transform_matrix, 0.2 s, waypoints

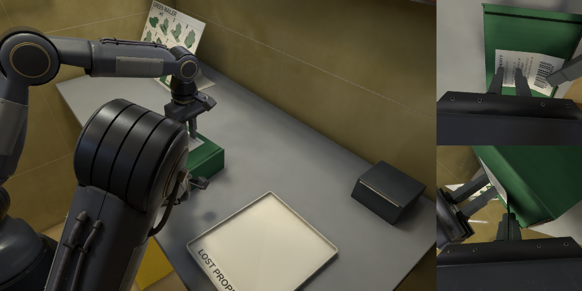R 487 121 96, 53 78 -33, -53 1 -85, 0. L 566 125 93, 0 0 -100, -100 1 0, 20. Base. Camera 155 -412 623, 54 54 -65, 70 -71 -1
right matrix: 0.662 -0.532 0.528 0.487 -0.620 0.006 0.785 0.121 -0.421 -0.847 -0.326 0.096; gripper: 0.000
left matrix: -0.008 -1.000 -0.004 0.566 -1.000 0.008 0.002 0.125 -0.002 0.004 -1.000 0.093; gripper: 0.020
base: 0.000 0.000 0.000

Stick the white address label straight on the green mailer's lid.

right matrix: 0.663 -0.531 0.528 0.486 -0.620 0.005 0.784 0.122 -0.419 -0.847 -0.326 0.097
left matrix: -0.008 -1.000 -0.002 0.566 -1.000 0.008 0.000 0.125 0.000 0.002 -1.000 0.084
